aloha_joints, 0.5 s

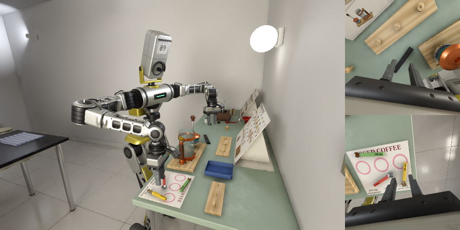R joints 100 72 -114 107 -91 75 15, 400 -360 887, 0 0 -100, 32 -95 0, 32. L joints 87 69 -89 128 -92 90 -155, 341 259 942, 0 0 -100, -55 -83 0, 35. Torso joints 406. Base. Camera 818 -798 1314, -59 76 -26, 80 60 -5
[1.520, 1.209, -1.550, 2.230, -1.604, 1.565, -2.705, 0.32, 1.740, 1.261, -1.988, 1.862, -1.592, 1.308, 0.270, 0.29, 0.406, 0.000, 0.000, 0.000]

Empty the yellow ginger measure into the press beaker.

[1.523, 1.209, -1.547, 2.231, -1.599, 1.569, -2.704, 0.32, 1.717, 1.242, -2.024, 1.811, -1.605, 1.254, 0.456, 0.29, 0.405, 0.000, 0.000, 0.000]
